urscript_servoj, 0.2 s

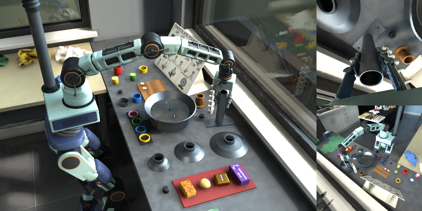R joints 15 66 0 44 10 66 -67, 720 -147 897, 11 13 -99, -74 67 0, 44. Torso joints 372. Base. Camera -76 -1336 1971, 28 74 -62, 94 -35 0
servoj([0.2668, 1.1540, -0.0071, 0.7686, 0.1726, 1.1509, -1.1667])
rq_move(174)
set_torso([0.372])
set_base([0.000, 0.000, 0.0000])

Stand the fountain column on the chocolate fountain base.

rq_move(238)
